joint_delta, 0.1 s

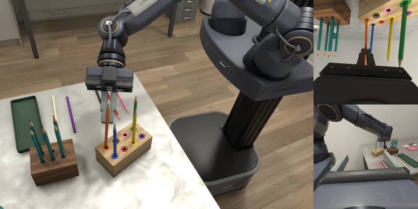R joints 23 34 1 107 62 81 34, 437 -127 256, 8 99 -7, 100 -8 2, 110. L joints -37 80 -65 67 -21 50 102, 649 299 166, 24 84 -49, -97 26 -2, 6. Torso joints 539. Camera 711 698 628, -29 -64 -71, -94 31 11

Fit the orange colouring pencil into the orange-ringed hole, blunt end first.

L506501504494501506493495
